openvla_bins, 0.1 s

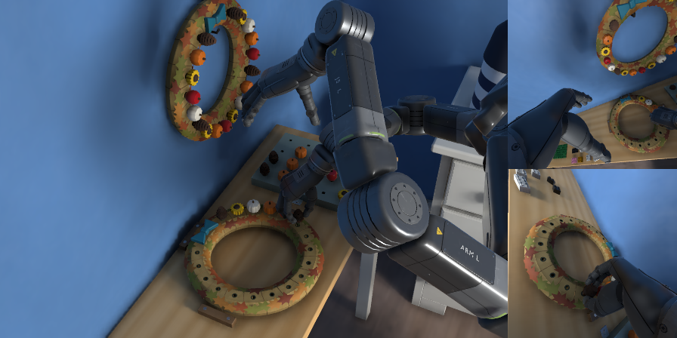R 108 112 1467, 5 75 66, -95 23 -19, 20, tips 15 28 124, 24 62 126, 5 64 125, -10 42 56, -22 42 51. L 53 -96 1098, 5 75 66, 97 12 -21, 96, tips 15 12 123, 21 -106 124, 4 -106 125, -13 -107 122, -28 -104 102. Base. Camera 1139, -5 -75 -66

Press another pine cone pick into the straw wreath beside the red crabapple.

128 129 129 128 128 128 13 128 128 128 128 128 128 128 128 128 128 128 128 128 128 128 128 128 128 128 128 128 255 128 128 128 128 128 128 128 128 128 128 128 128 128 128 128 128 128 128
